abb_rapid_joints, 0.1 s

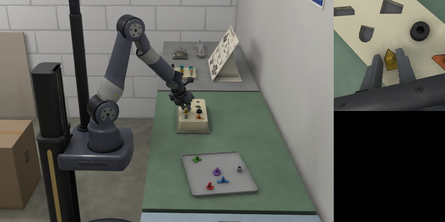R joints -31 28 109 48 21 109, 420 287 81, 26 46 -85, 87 -49 0, 24. Torso joints 526. Base. Camera 400 -1549 930, -4 90 -43, 100 4 0
MoveAbsJ [-31.2,28.0,108.9,47.9,20.8,108.7], vmax, fine, tool0;
g_MoveTo 23.7;
Set_torso [526.1];
Set_base [0.0,0.0,0.0];

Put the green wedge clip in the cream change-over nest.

MoveAbsJ [-29.4,24.1,110.0,45.3,22.6,110.4], vmax, fine, tool0;
